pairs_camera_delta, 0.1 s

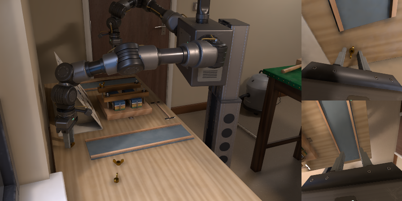R -222 -270 1762, -2 91 41, -34 -40 85, 44. L -328 168 1145, -2 91 42, -10 41 -91, 34. Base. Camera 661, 2 -91 -42

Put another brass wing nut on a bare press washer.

R: position x=+0 y=+0 z=+0 | L: position x=+0 y=+6 z=+3 rotation rx=+0.0 ry=+0.0 rz=+0.1 | base forward=+0 left=+0 turn_left=+0.0
